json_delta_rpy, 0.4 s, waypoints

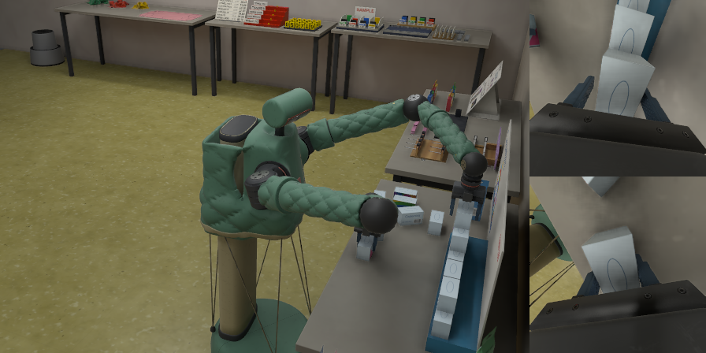R 472 -47 35, 0 0 -100, 100 -7 0, 54. L 822 -90 289, 0 1 -100, 100 -7 0, 80. Base. Camera 679 -1992 1334, -29 84 -46, 94 33 1

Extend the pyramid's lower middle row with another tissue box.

{"right": {"position": {"x": 26.0, "y": -26.7, "z": 60.7}, "rotation": {"roll": 0.2, "pitch": 0.2, "yaw": -16.6}, "grip": 0.48}, "left": {"position": {"x": -10.5, "y": 19.2, "z": 71.9}, "rotation": {"roll": 0.2, "pitch": 0.2, "yaw": -3.3}, "grip": 0.65}}
